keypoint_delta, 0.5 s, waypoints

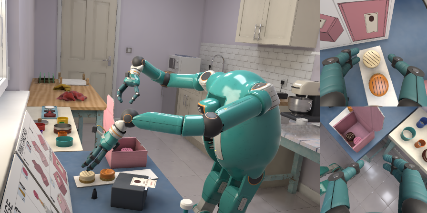R -153 322 1596, -19 84 -51, -94 0 34, 44, tips 0 -31 146, 12 30 147, -12 30 147. L -232 476 1107, -62 78 -4, -10 -3 99, 66, tips 0 42 145, 12 -41 147, -12 -41 146. Base. Camera 560, 2 21 98, 100 -9 0

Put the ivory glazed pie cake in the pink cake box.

R500500500504500499495500502t500500500i500500500m500500500 L502551499501500506502501493t500503500i500496500m500496500 B500500500
